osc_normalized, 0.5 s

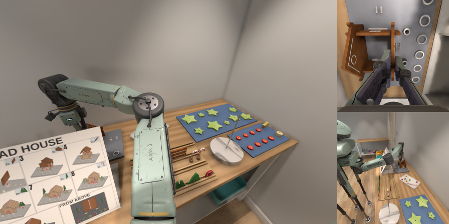R 771 169 970, -1 0 -100, -100 3 1, 6. Base. Head -24 33. Camera 237 -36 1368, 76 -34 -55, -41 -91 0

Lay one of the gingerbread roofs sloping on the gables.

[0.001, 0.000, -0.003, 0.000, 0.000, 0.000, 0.73, 0.000, 0.000, 0.000, 0.000, 0.000]
